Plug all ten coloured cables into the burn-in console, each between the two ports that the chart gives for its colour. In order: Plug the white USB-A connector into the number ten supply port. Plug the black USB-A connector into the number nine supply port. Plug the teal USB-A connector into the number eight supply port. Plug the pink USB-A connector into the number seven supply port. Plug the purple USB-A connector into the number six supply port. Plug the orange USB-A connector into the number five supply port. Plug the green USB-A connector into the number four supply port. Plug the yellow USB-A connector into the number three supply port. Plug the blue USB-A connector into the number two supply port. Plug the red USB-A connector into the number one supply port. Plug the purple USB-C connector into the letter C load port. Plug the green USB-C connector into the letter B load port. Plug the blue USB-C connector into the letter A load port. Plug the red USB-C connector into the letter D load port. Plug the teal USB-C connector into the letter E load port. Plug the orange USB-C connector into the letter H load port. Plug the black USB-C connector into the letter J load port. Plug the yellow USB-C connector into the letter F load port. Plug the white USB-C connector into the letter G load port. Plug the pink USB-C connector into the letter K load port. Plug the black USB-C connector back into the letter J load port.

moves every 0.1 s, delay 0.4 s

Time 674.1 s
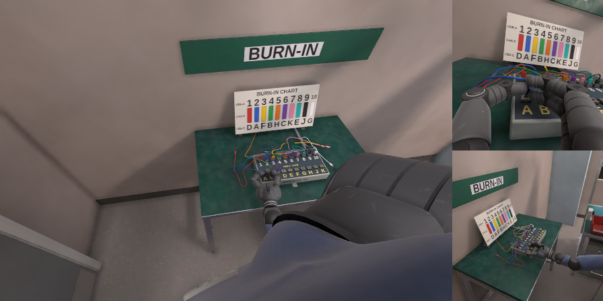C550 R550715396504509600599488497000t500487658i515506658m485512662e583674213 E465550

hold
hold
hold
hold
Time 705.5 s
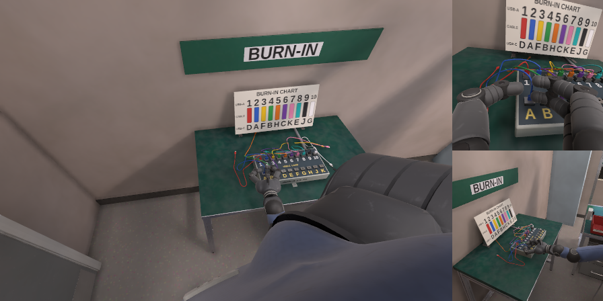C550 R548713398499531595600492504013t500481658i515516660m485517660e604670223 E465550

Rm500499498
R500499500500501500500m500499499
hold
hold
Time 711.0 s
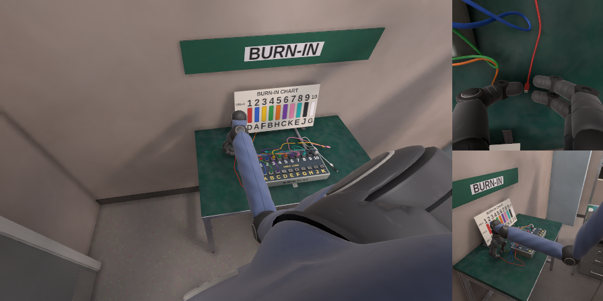C550 R516731439498600500400498495016t500480658i515518660m485519660e539683311 E465550

R499500499
R499502499500502500500
R499503499
R499503499501502499500
R499504499501503499500
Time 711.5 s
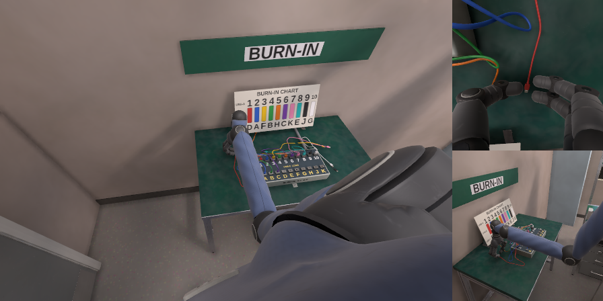C550 R516731439498600500400498495016t500480658i515518660m485519660e538683311 E465550

R500504499
R500503499
R499502498
R499502498
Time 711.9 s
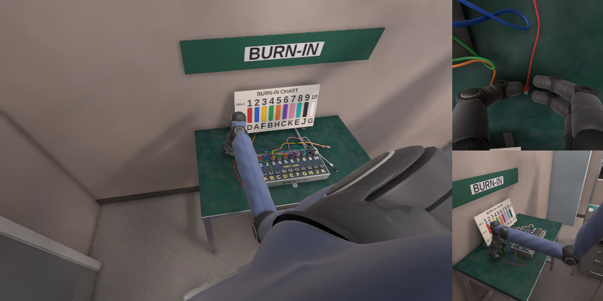C550 R516733439498600500400498499016t500480658i515518660m485519660e539683311 E465550

R500502498
R500503499
R500503499
R500498499t500499501
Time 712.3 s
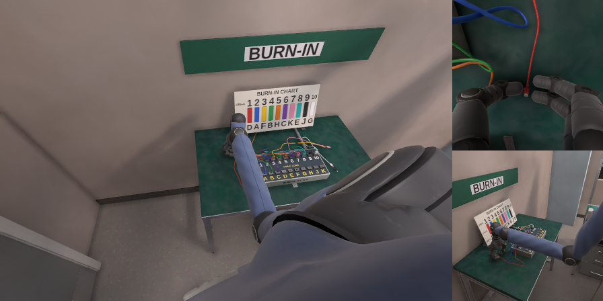C550 R515735439498600500400498500016t500480658i515518660m485519660e539683311 E465550

hold
hold
hold
hold
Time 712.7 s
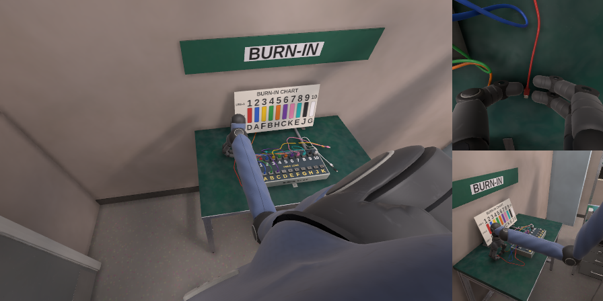C550 R516736439498600500400498500015t500481658i515518660m485518660e539683311 E465550

hold
hold
R499498499t500499501
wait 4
R501499498
Rt500505500i500496500m500495500
hold
Rt500505500i500496500
Rt500504500i500496500m500495500
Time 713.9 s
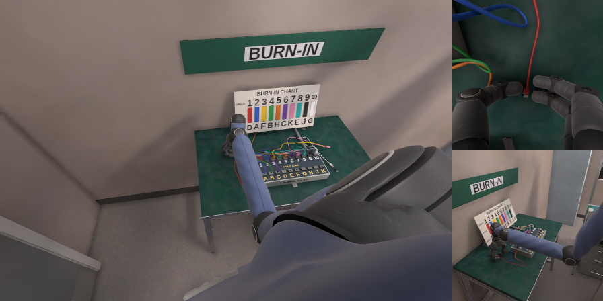C550 R515736439498600500400498500016t500480659i515518660m485518660e539683311 E465550

Rt500503500i500496500m500495500
Rt500503500i500496500
Rt500499500i500496501m500501500
Ri500496501
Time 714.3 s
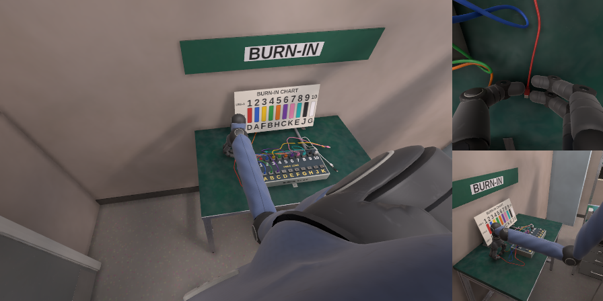C550 R516736439498600500400498500007t500485659i515514660m485514660e539683310 E465550

Ri500495500
Rt500499500i500495500
Ri500495500
Rt500501500i500500499m500499500
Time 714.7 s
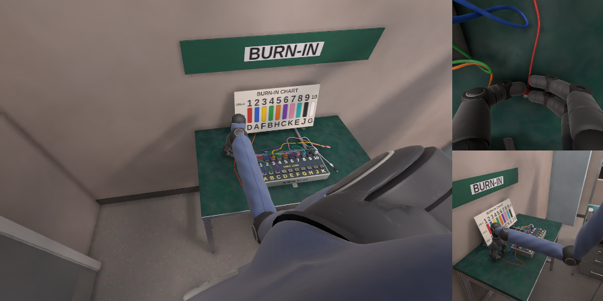C550 R516736439498600500400498500003t500486659i515510660m485512660e539683311 E465550

Rt500504499i500499499m500497499
Rt500504498
hold
R500499499t500504498i500498499m500496498
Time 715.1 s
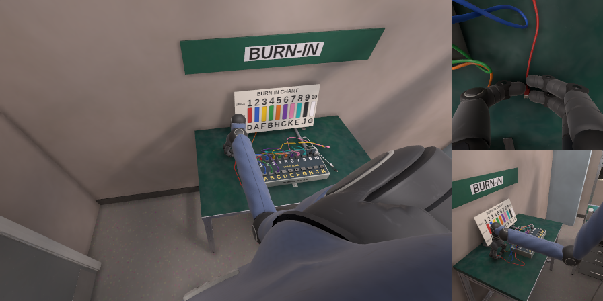C550 R516736439498600500400498500002t500485659i515506660m485513660e539683311 E465550

hold
Rt500505498i500497499
Ri500497498m500495498
hold
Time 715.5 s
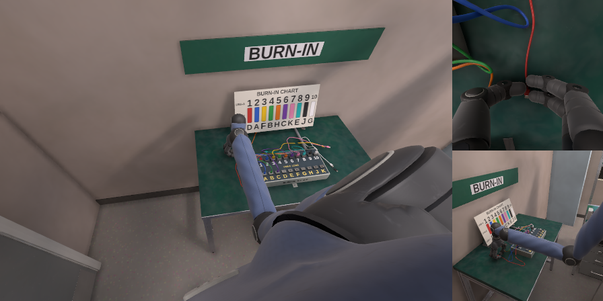C550 R516736439498600500400498500001t500486658i515506660m485513660e539683310 E465550

Rt500505497
Rt500506497i500497499m500494498
R500496499
R500493499i500496498
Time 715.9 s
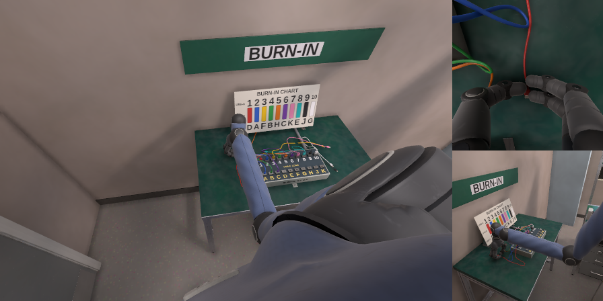C550 R516736439498600500400498500000t500487659i515505659m485513660e539683311 E465550

R500489499t500507496
R499485498m500494497
R499482499
R500485499
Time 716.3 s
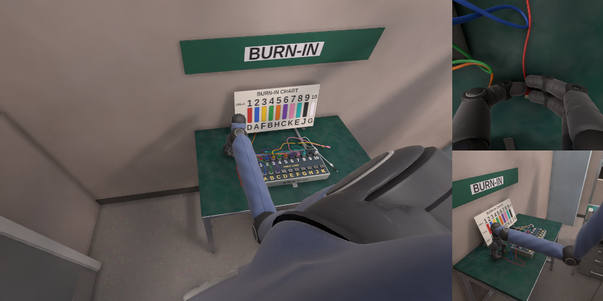C550 R516735439498600500400498500000t500487659i515505659m485512660e539683311 E465550

R500492499
R500497499
hold
hold
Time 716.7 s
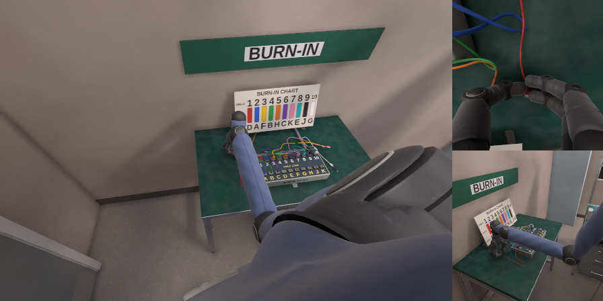C550 R516729439498600501400498500000t500487659i515504659m485513661e540683311 E465550

R501493499
R502486500501502500500
R504475502505510499500
R507467502511520499500
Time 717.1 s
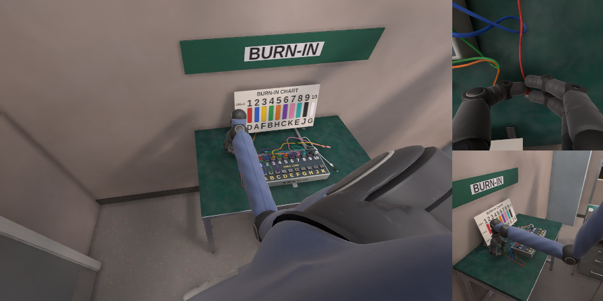C550 R516729439498600500400498500000t500487659i515504659m485513661e540683311 E465550

R511463501518529500500
R512464500523535502500
R513468500527537505500
R513473500528535507500
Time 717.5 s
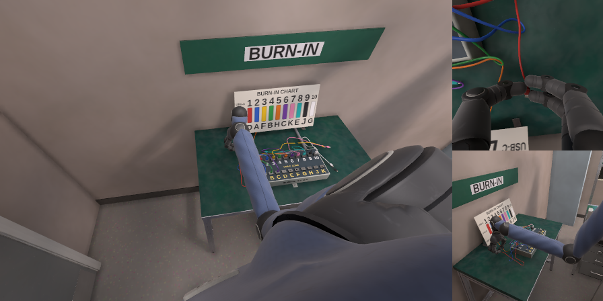C550 R518719440500600509401499515000t500487659i515504659m485513661e546683310 E465550

R514477499529532509500
R514480500530530511500e554489494
R516482499532528513500e530496484
R517484498535527515500e504507465
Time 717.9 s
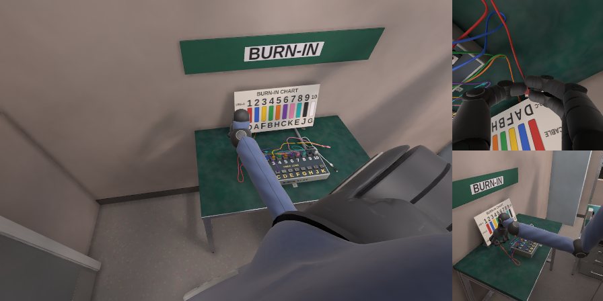C550 R523706442508590543422479559000t500487659i515504659m485513661e570683304 E465550

R520486497537524516500e494512451
R521487498538521517500e496511451
R523489499538516519500e505505458
R525492500538511521500e511501466
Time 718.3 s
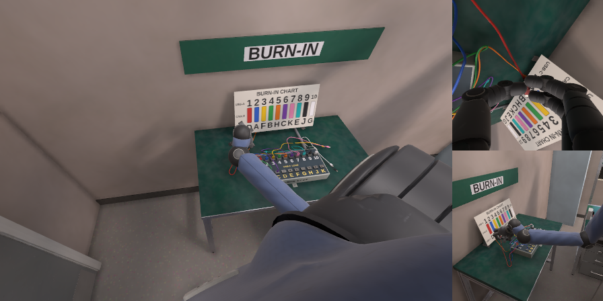C550 R529698443517565574457437565000t500487659i515504659m485513661e585681296 E465550

R526493501537506523500e508500468
R528494502536501524500e509499473
R530495503534496527500e508498477
R534495505531489531500e498501470
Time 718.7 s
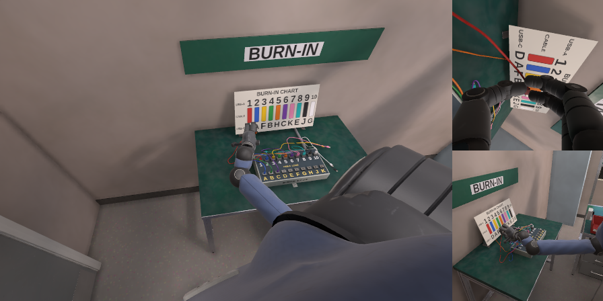C550 R540692444525526593494404528000t500487659i515504659m485513661e586684279 E465550

R539496505525483534500e492502468
R541498504516479535500e512496478
R543499504508476535500
R545497504499476535500
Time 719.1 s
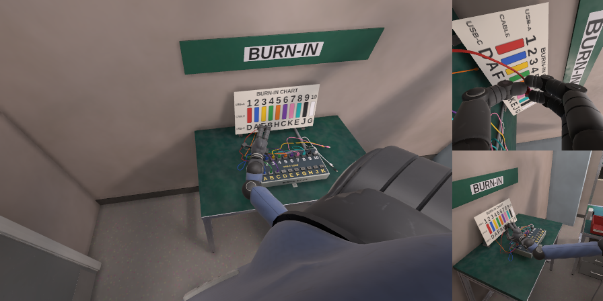C550 R552689447518489598534408483000t500487659i515504659m485513661e587684267 E465550

R547498502491477534500
R545499491485479532500
R543500478480481530500
R528501461479485525500
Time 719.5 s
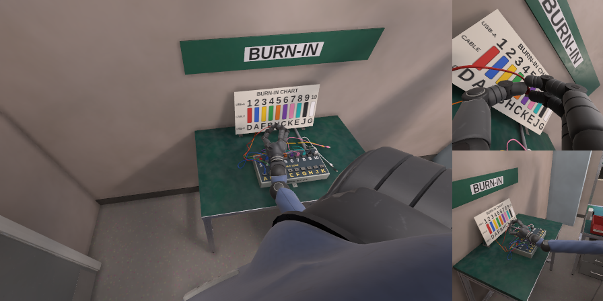C550 R569688450497480598580441491000t500487659i515504659m485513661e597680260 E465550

R511502449481489519500e538470460
R498505443487494512500e521477455
R492507443493497507500e507484453
R487511444e496489453
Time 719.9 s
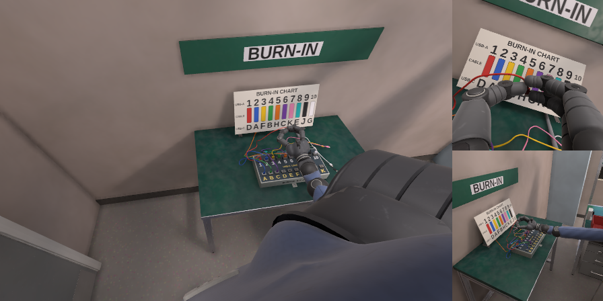C550 R584689441476499597596484524000t500487659i515504659m485513661e618668249 E465550

R484514447
R485523456
R487533466
R492536477i500498499
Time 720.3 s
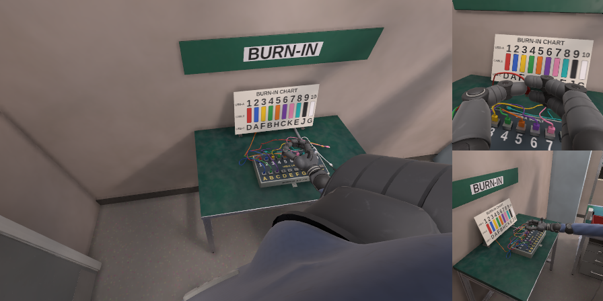C550 R581693417470508595595500531000t500487659i515504659m485513661e623660229 E465550

R496532488t500504498i500499500m500495498
R498524494t500503498m500496498
R498515497
R499506499i500499500
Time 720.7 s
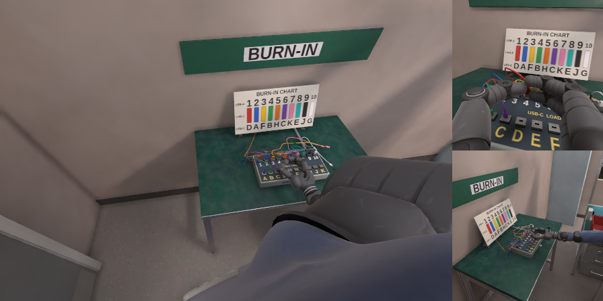C550 R577705402470508595595499531000t500487659i515504659m485513661e616660217 E465550

hold
hold
R499499499
hold
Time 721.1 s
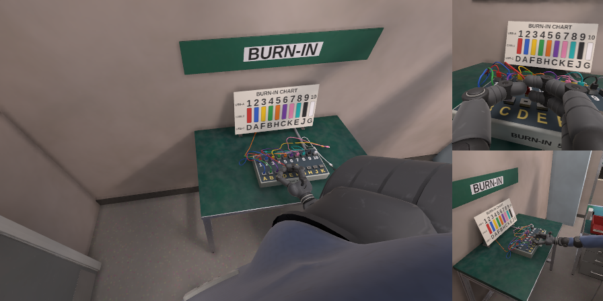C550 R576713400469508595595499531000t500487659i515504659m485513661e613662217 E465550

R499500500
hold
R498500500
hold
R499499500
